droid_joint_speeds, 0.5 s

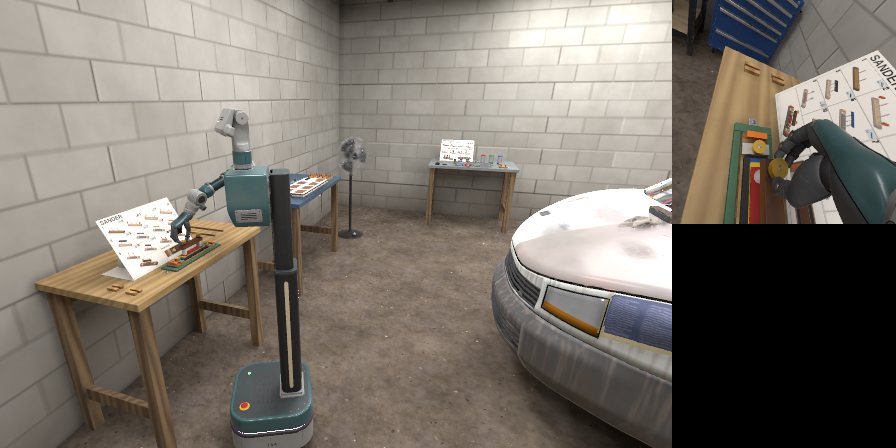R joints 83 87 -108 130 63 -35 16, 398 -230 109, -1 1 -100, 81 59 0, 17, tips 13 31 124, 24 65 125, 6 62 125, -10 40 63, -21 39 56. Torso joints 784. Base. Camera -141 1486 768, -12 -94 -33, -99 12 0

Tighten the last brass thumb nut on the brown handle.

[-0.21, -0.27, 0.11, 0.30, -1.02, -1.04, 2.10, 0.98, 0.004, 0.016, -0.009, -0.002, -0.010, -0.005, -0.001, -0.008, -0.005, 0.000, 0.001, -0.010, 0.001, 0.001, -0.006, 0.000, 0.000, 0.000, 0.000]
